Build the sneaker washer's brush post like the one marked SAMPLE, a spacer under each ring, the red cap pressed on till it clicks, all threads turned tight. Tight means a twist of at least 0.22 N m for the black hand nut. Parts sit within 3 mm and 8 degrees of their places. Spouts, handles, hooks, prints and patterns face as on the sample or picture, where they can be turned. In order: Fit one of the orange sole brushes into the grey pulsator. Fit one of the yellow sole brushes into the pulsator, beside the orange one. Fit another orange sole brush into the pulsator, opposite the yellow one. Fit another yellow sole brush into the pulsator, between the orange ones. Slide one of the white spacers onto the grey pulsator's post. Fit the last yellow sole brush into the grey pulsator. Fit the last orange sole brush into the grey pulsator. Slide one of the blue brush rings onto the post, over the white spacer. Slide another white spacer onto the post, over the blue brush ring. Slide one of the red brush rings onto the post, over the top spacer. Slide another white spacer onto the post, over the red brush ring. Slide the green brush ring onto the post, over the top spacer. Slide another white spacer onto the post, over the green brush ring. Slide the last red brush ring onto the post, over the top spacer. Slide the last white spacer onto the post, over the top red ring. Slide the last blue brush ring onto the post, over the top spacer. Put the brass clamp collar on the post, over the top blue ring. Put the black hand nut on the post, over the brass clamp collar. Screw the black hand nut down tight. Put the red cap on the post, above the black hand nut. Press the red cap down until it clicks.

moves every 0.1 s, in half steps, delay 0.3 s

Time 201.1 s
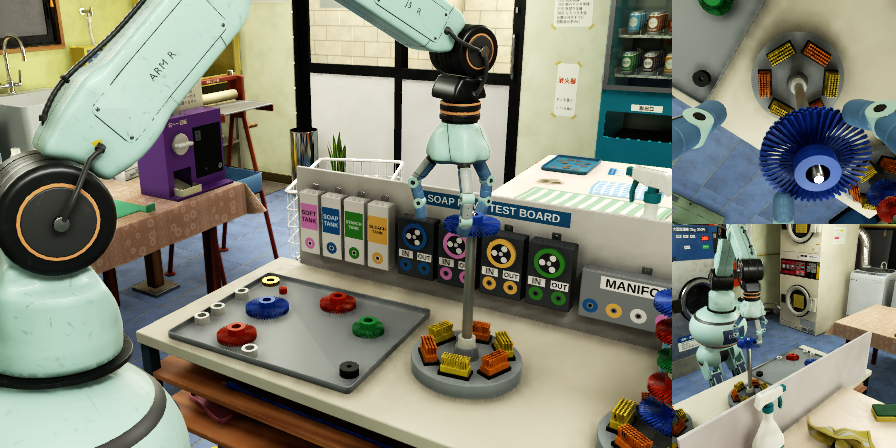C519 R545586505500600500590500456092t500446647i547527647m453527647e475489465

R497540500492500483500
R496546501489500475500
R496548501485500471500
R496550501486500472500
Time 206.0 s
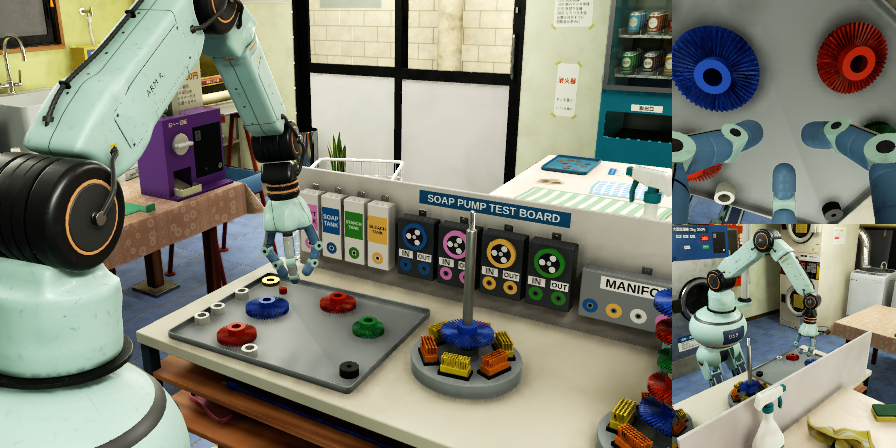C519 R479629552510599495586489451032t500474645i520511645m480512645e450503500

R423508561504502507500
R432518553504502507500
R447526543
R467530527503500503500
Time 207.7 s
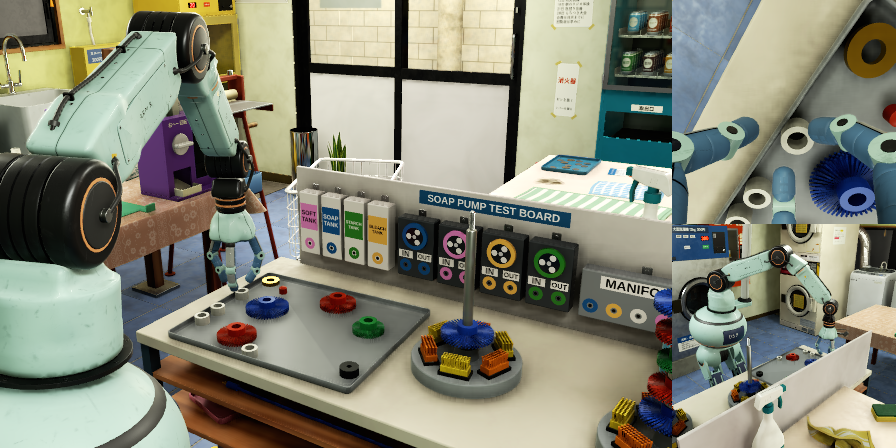C519 R447643578500600500586500449041t500471646i524514646m476514647e438521514

hold
R500500500
hold
Rt500504500i496497500m505497500
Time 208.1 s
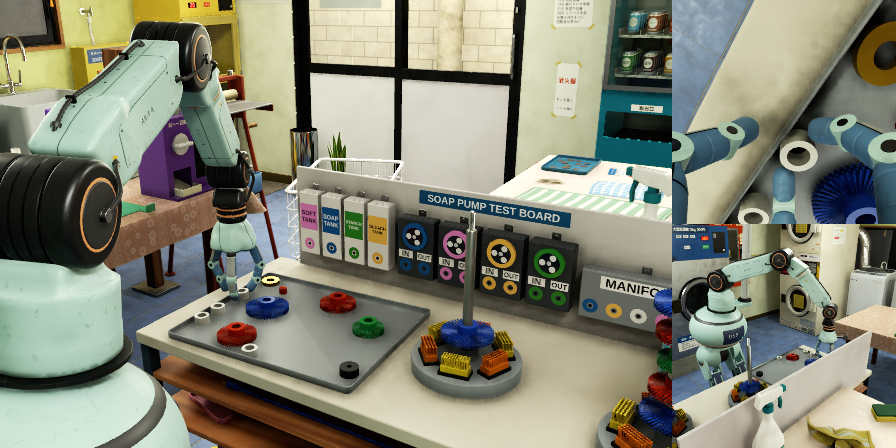C519 R447647578500600500586500449041t500471646i524514646m476514647e438524515

hold
Rt500504500i496497500m505497500
Rt500504500i496498500m504498500
Rt500504500i499500500m501500499
Rt500501500i497499499m503498499
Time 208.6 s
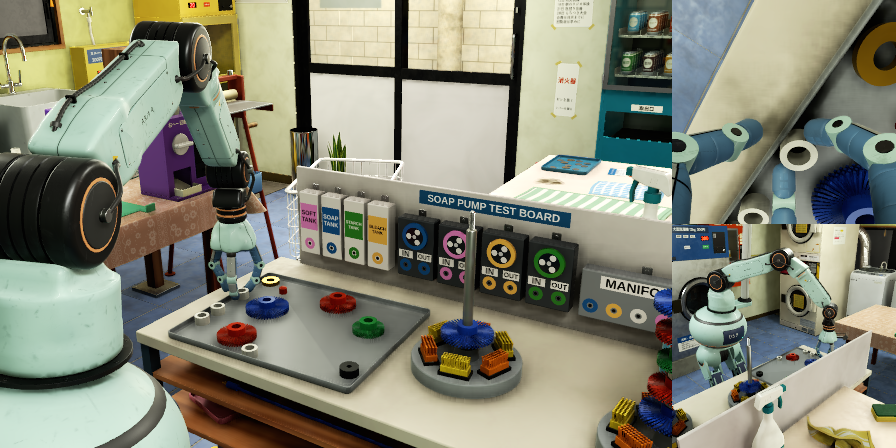C519 R447647578500600500586500449034t500475646i522512647m479512647e438524515

Rt500502499i494497497m507496497
hold
Rt500503499i493497498m508497497
hold
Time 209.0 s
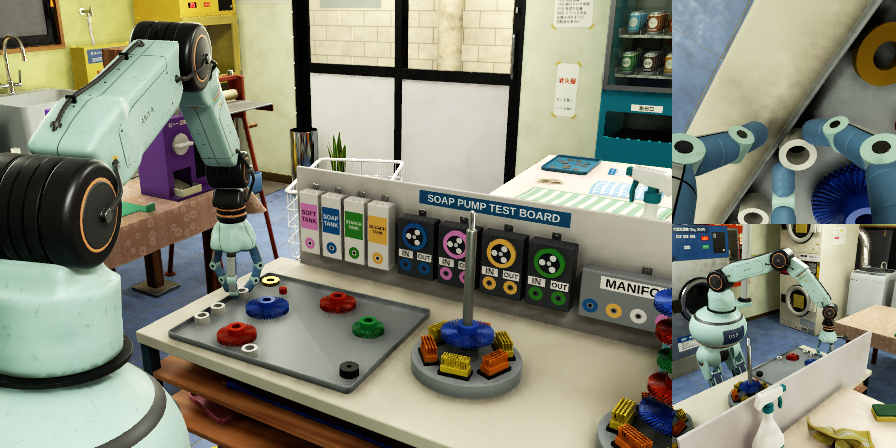C519 R447647578500600500586500449030t500478646i521511647m480511647e438524515

hold
hold
R500498500
R500484500
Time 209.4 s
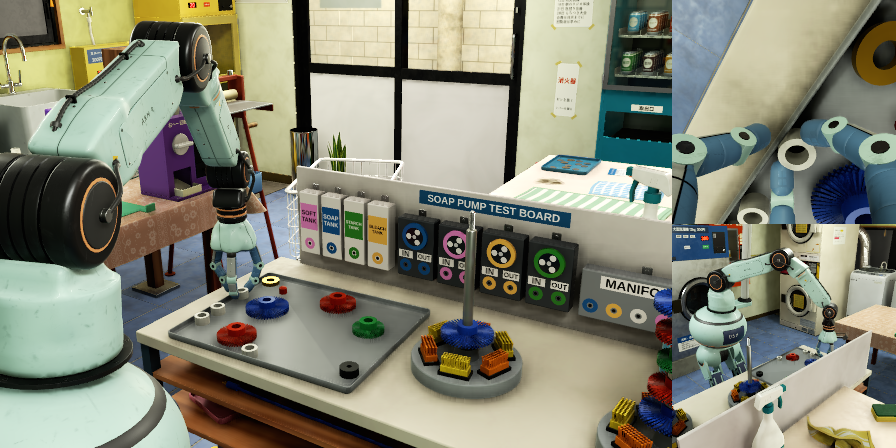C519 R447647578500600500586500449026t500481645i520511647m481509646e438524515

R500466500
R503442497
R510426491
R537418472
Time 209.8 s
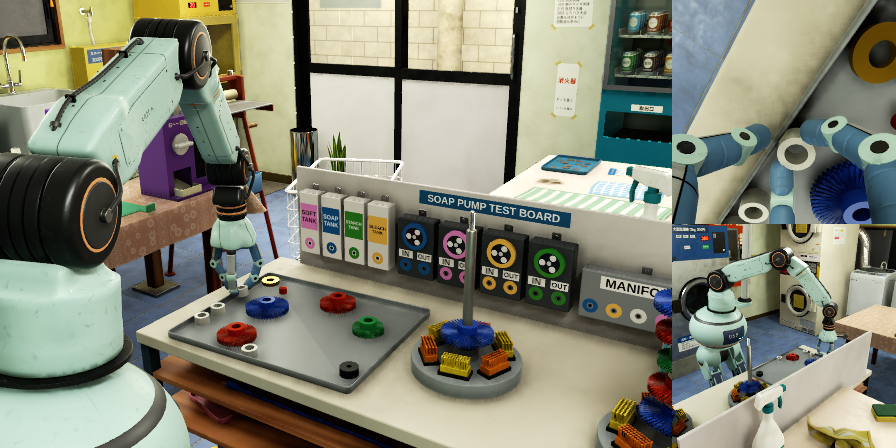C519 R447645578500600500586500449026t500481645i520510647m481509646e438523514

R565424452499498501500
R582432442
R587442438
R588444437499498499500
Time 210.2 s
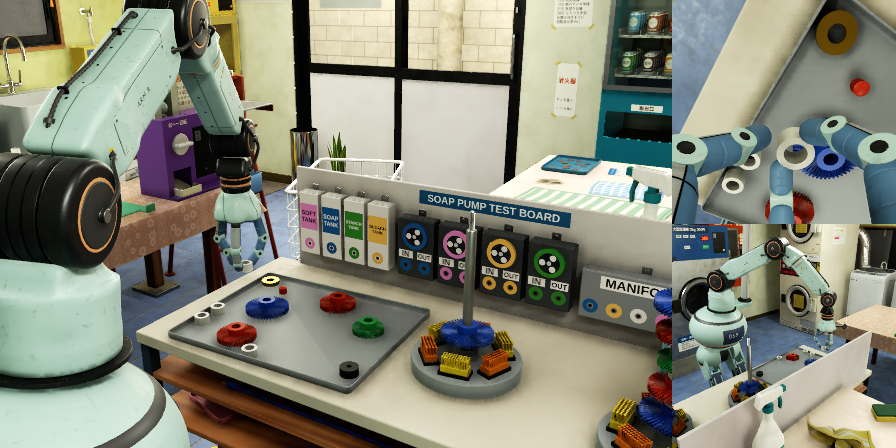C519 R453629574500600501586500449026t500481645i520510647m481508646e439512509

R590444435
R591444434500498500500
R588446434499496501500
R590444435
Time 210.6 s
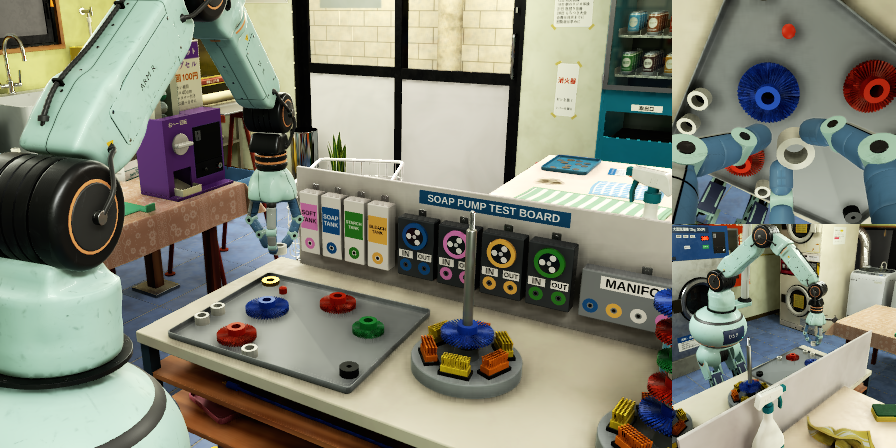C519 R472615560500600501587500450026t500481645i520510647m481508646e447498497

R591444437499498499500
R588446437499498499500
R588446437
R588446437499498499500
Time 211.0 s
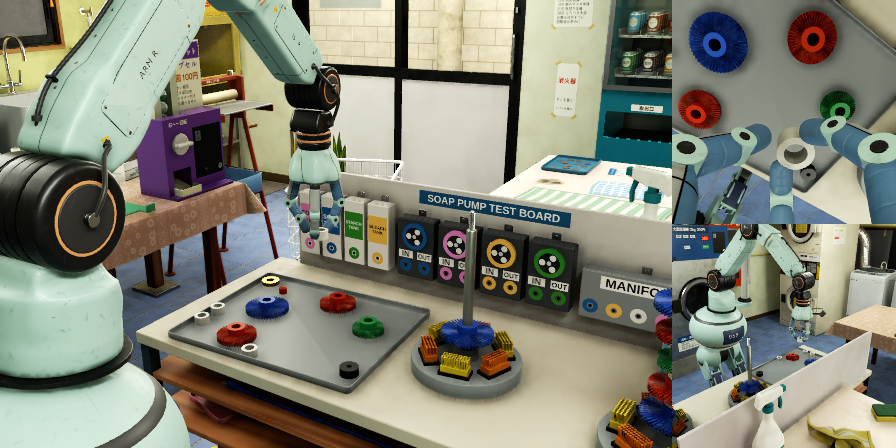C519 R492603545499600501588501452026t500481645i520510647m481508646e455489485

R593446435499496499500
R593448435
R591450437500498500500
R594452434
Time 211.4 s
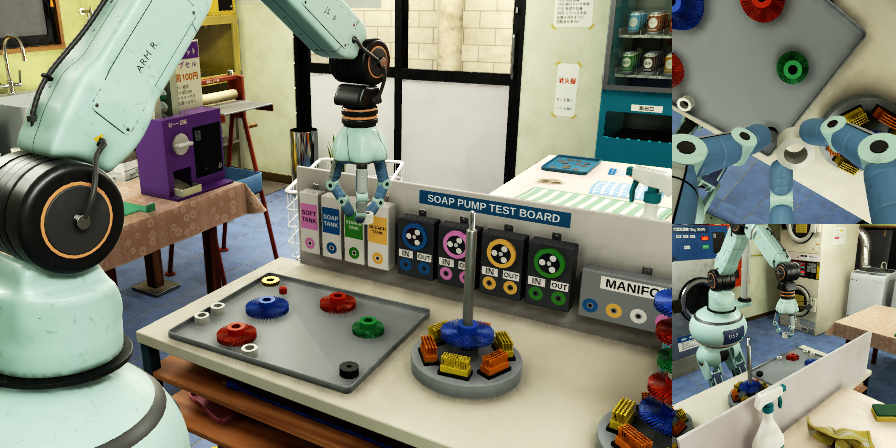C519 R512590530500600501589500454026t500481645i520510647m481508646e460484475

R591458434
R585466439
R578476446499498499500
R557488459
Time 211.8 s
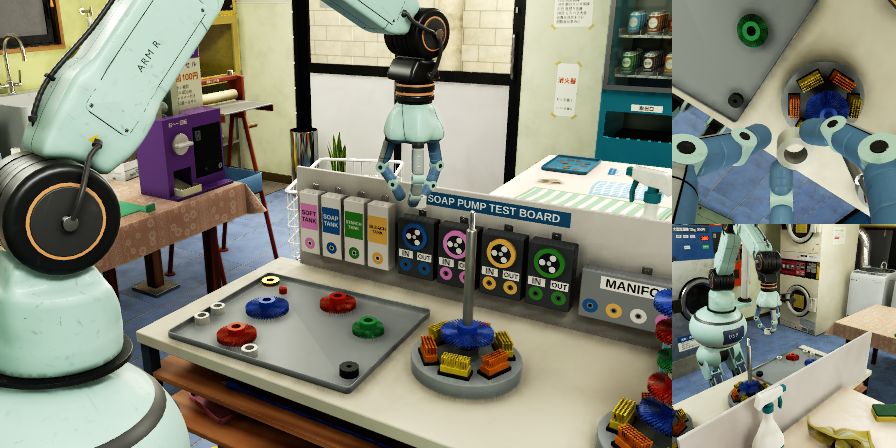C519 R532579515500600501589501455026t500481645i520510647m481508646e466484468

R538496474
R518498487
hold
R500500500
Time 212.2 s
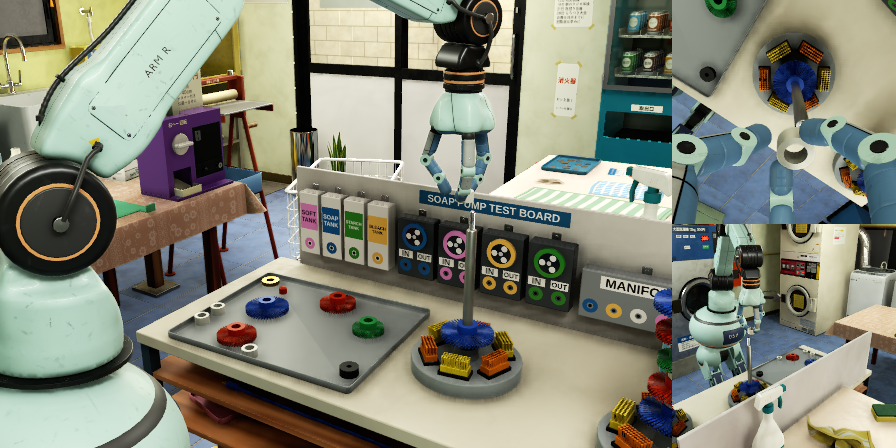C519 R547575504500600500590500456025t500481645i520510647m481508646e473487464

hold
R500502500
R501514499
R503528497501500499500
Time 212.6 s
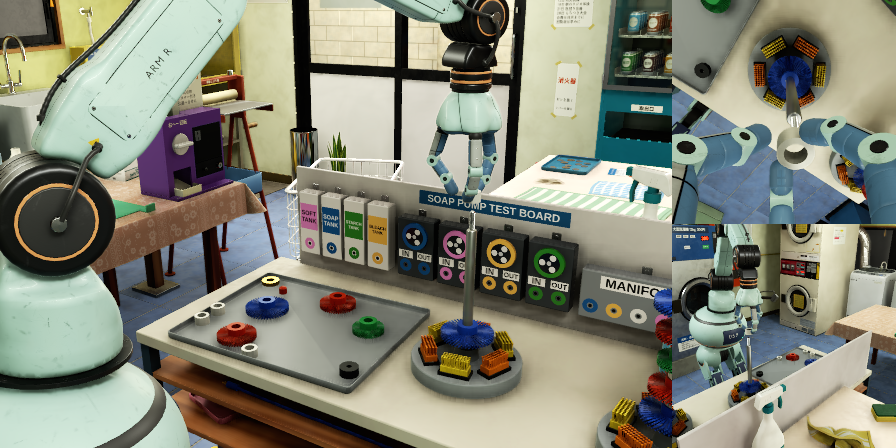C519 R548575503500600500590500456025t500481645i520510647m481508646e475487463

R503538497
R501542499
R500534500
R500524500
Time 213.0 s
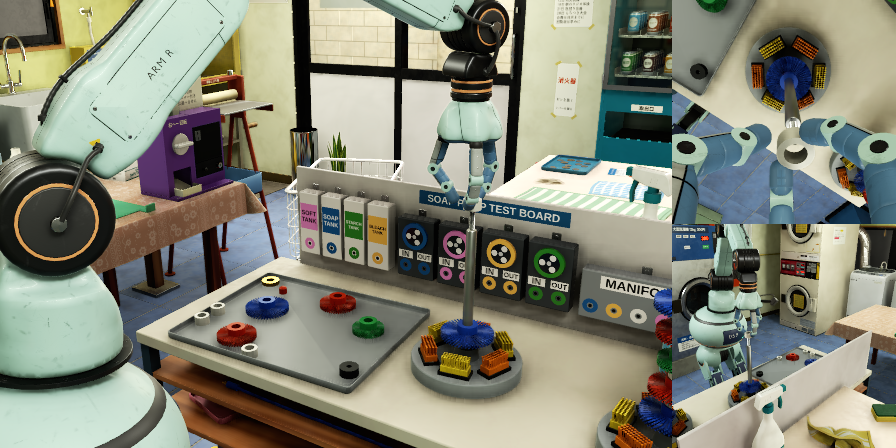C519 R549579503501600501590500456025t500481645i520510647m481508646e475488463

R500518500
R500516500
R499520499500500497500
R497526500498500491500
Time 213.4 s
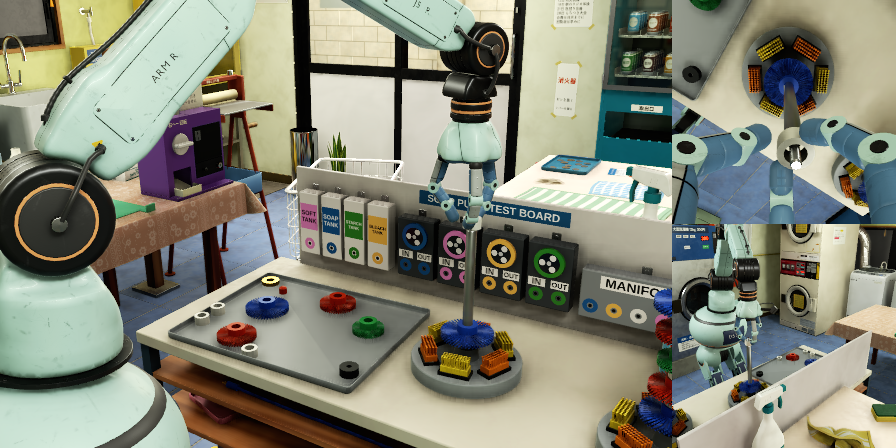C519 R549586503501600501590500456025t500481645i520510647m481508646e477490464

R497530503491500484500
R496534501487500477500
R496536501486500470500
R496534501485500468500
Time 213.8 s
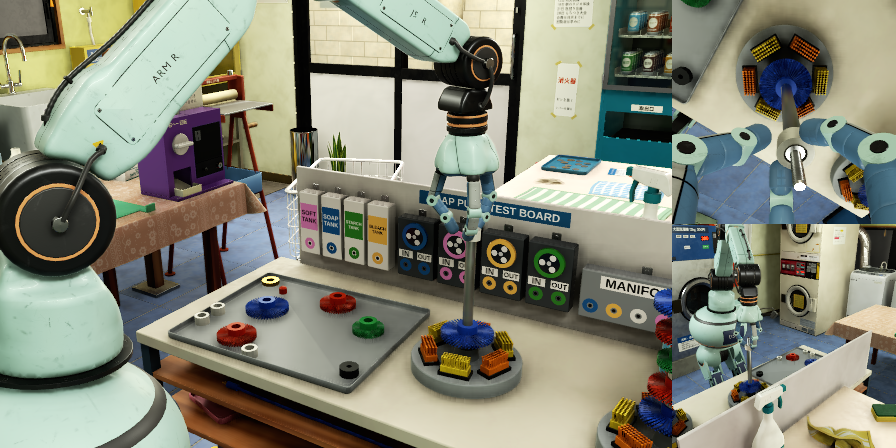C519 R549591502505600499589495456025t500481645i520510647m481508646e477490465

R496532501485500468500m507499498
R496536501485500468500
R496542501487500471500
R499548501491500478500
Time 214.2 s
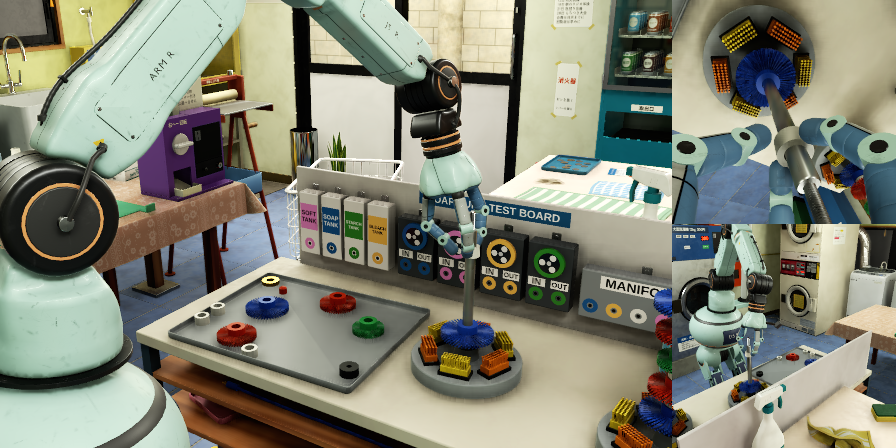C519 R549598503527596488586471458025t500481645i521509647m482508646e473489469

R499564501495500488500
R500578500
R500582500
R500572500
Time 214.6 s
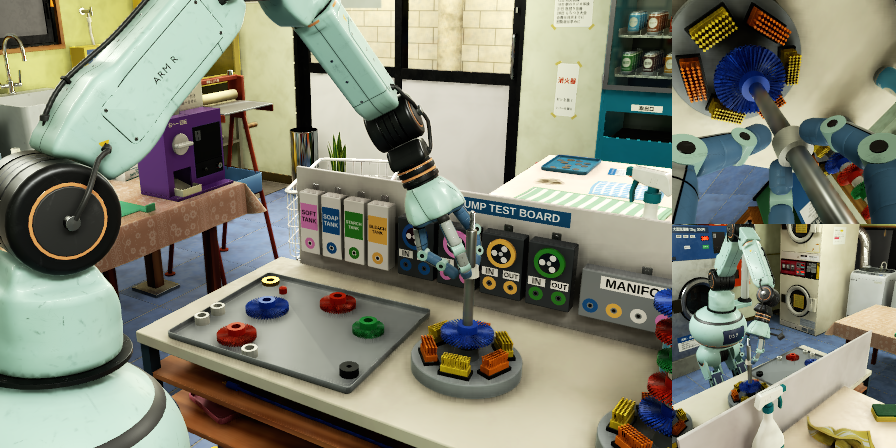C519 R549608503544588481579452461025t500481645i521509647m482508646e471492475

R500552500
R500532500
R500514500t500497500i496500498m503501498
Rt500492501i502503499m496505500
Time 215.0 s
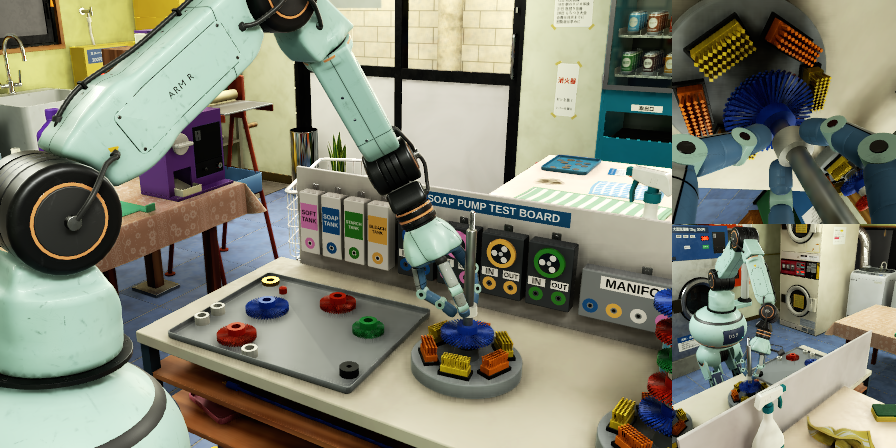C519 R548625503544588480578452461025t500481645i521510647m482508646e477502480

Rt500489502i506506500m492508501
R500500500t500491501i507506500m492507500
Rm494504500
Rt500496500i502501500m498502500
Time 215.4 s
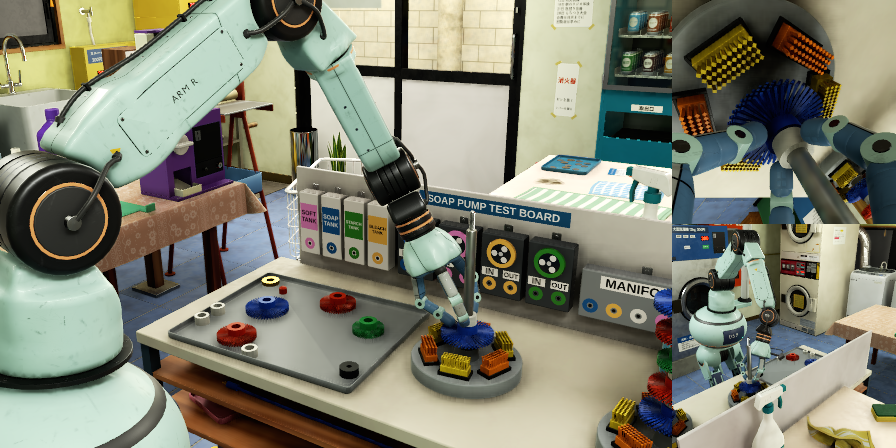C519 R548628503544588480578452461029t500478645i521510646m480509646e478504481

hold
Rt500497501
R499500501t500497501
R497498500t500496501
R497498500
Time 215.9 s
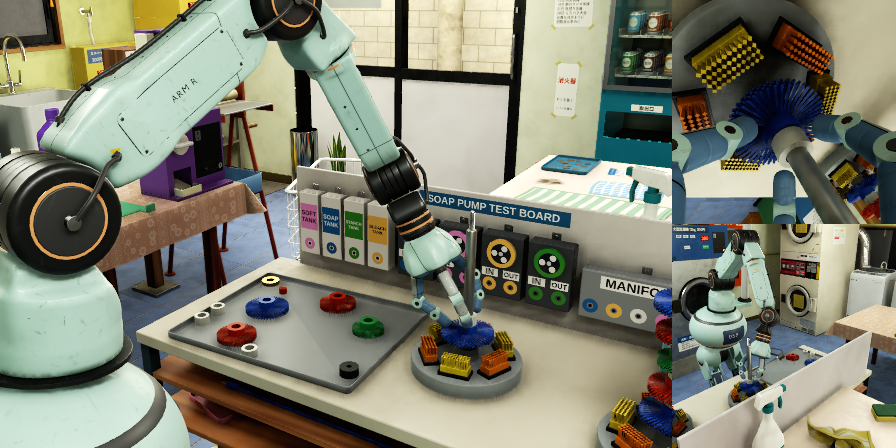C519 R548628503544588480578452461046t500470646i527516646m473516647e478504481

R499498501t500497501
hold
Rt500499501
R500500500
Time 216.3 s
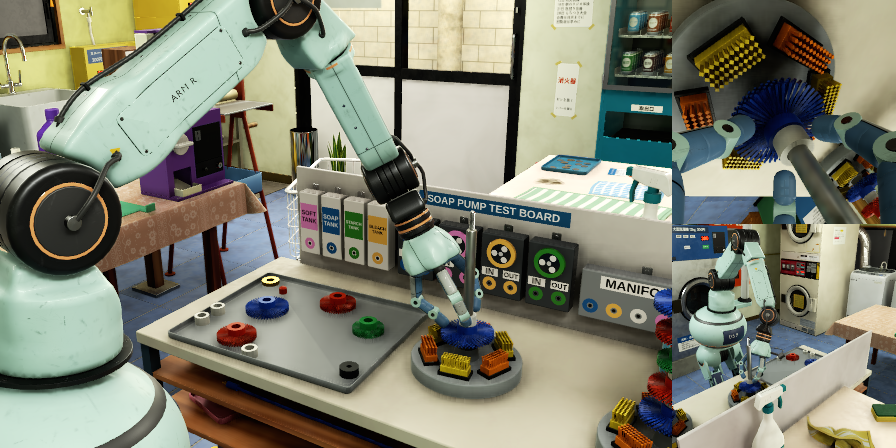C519 R548627503544588480578452461047t500468646i527515646m473516647e478504481

hold
R500496500t500501500
R499482501
R493468504t500495499i505503500m495503500
R475470509t500483499i515509500m484508500
R455482516500500503500t500479499i519511500m481511500
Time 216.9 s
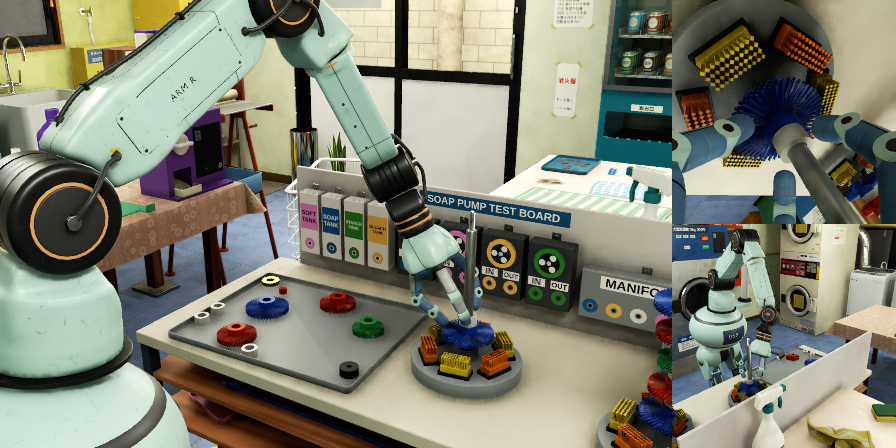C519 R548626503544588480578452461048t500468647i527515646m473516647e478503481

R435494524500498506500t500485500m485508500
R419500527500494508500
R402504529501492513500
R392508530502492514500t500499500
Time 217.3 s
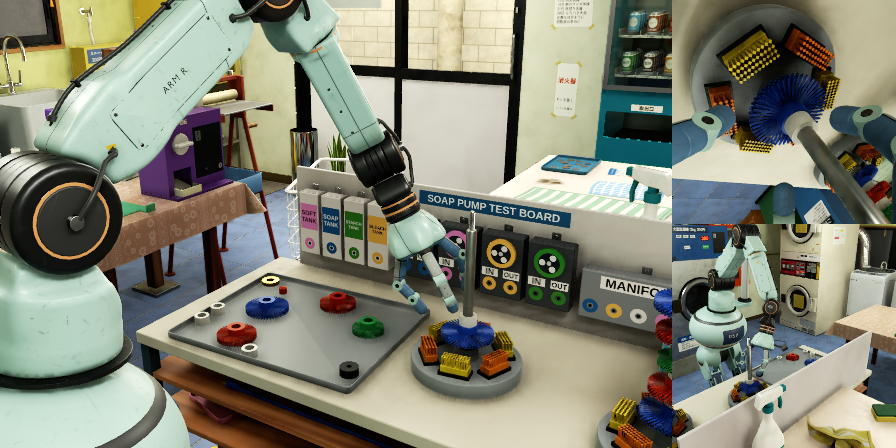C519 R541621506543588481579453461082t500450646i542524647m458524647e473499481

R389510532502490517500
R391512531502488520500
R389514530504488523500
R389514530506488522500
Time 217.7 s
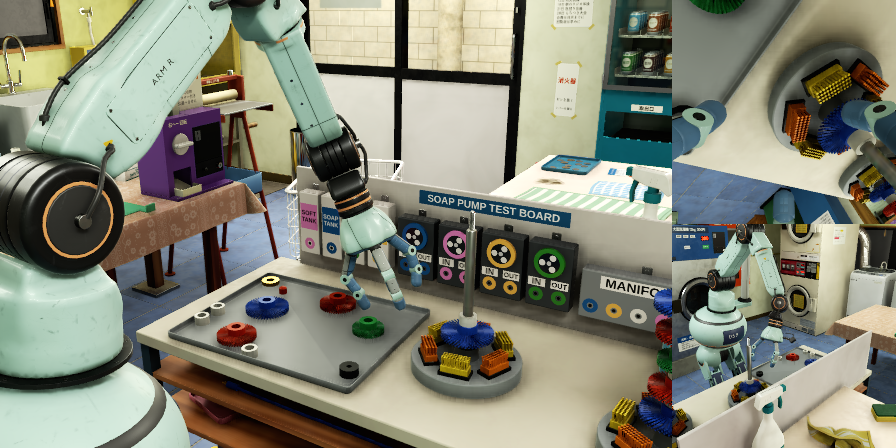C519 R518622513536592484585460466092t500446647i547527646m453527647e465494483

R389512530506486522500
R388514531506486522500
R388516531505488520500
R391516531505488520500
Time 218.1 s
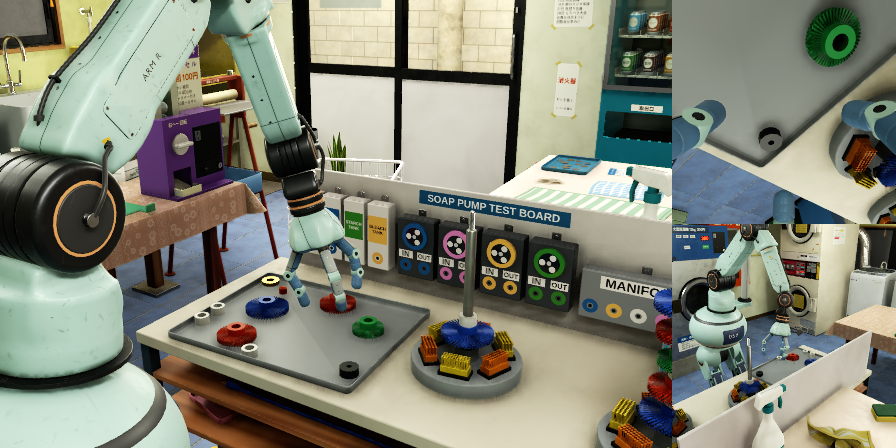C519 R494625520524597490593474474092t500446647i547527646m453527647e456491486

R389514530506488519500
R392516530508488517500
R398522527506490516500
R409530525504492513500
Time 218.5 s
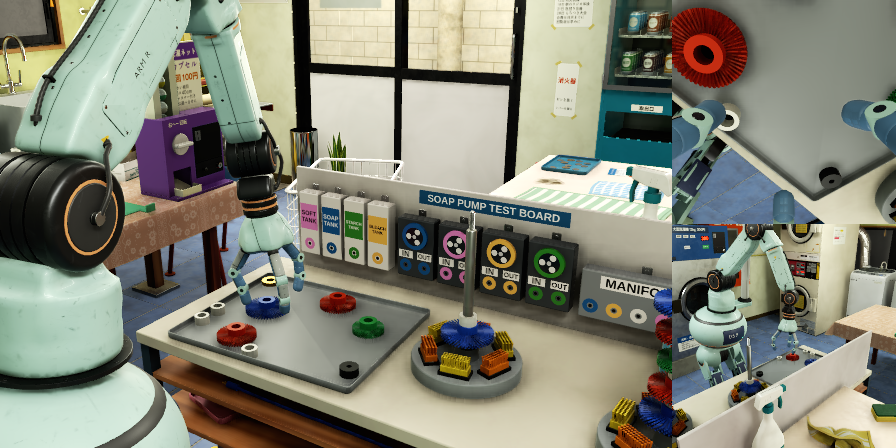C519 R469628527511599495598489483092t500446647i547527646m453527647e448490489

R442534517502494509500
R475534509
R494522503
R500508500501500501500
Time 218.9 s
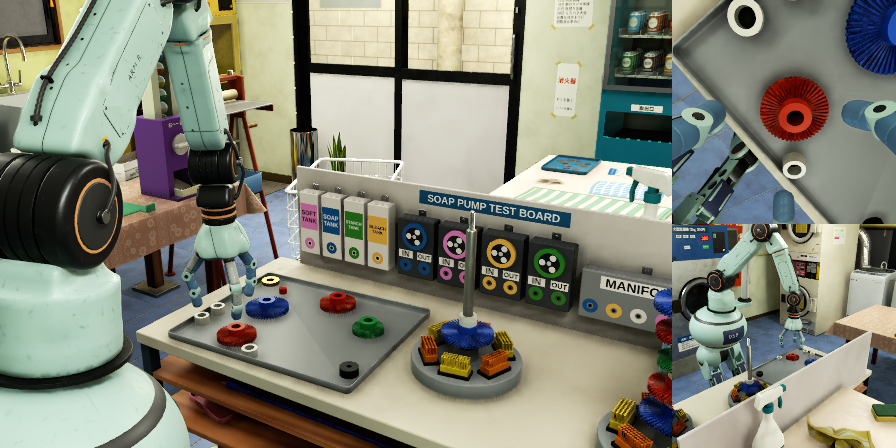C519 R449633533502600499599498489092t500446647i547527646m453527647e440492494

hold
hold
R500518503
R500536503
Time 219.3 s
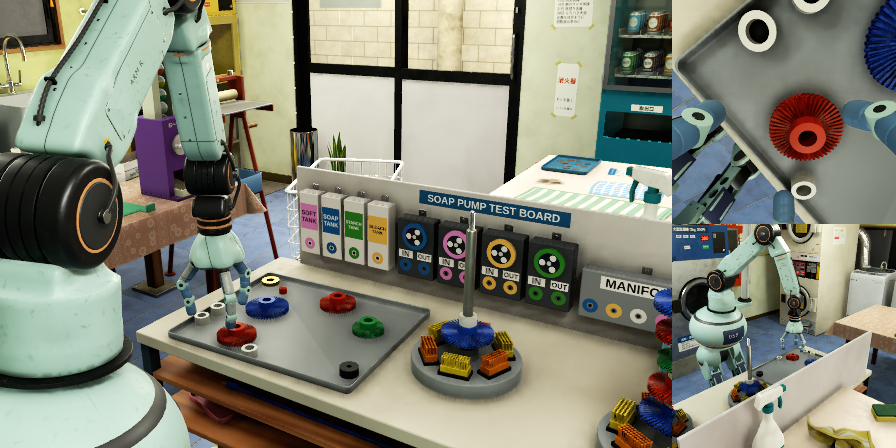C519 R446637534500600500599500490092t500446647i547527646m453527647e440495497

R500540503
R501534501
R500526500
R499520499
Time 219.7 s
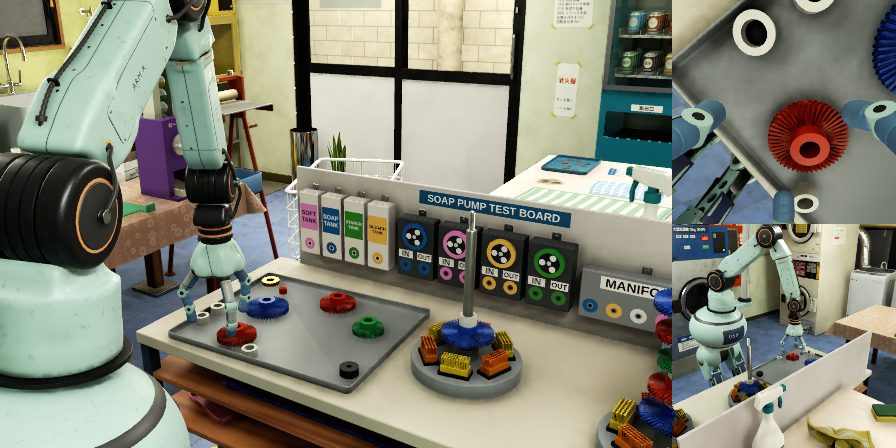C519 R446642534500600500599500490092t500446647i547527646m453527647e440498500

R500510500
R500504500
hold
hold
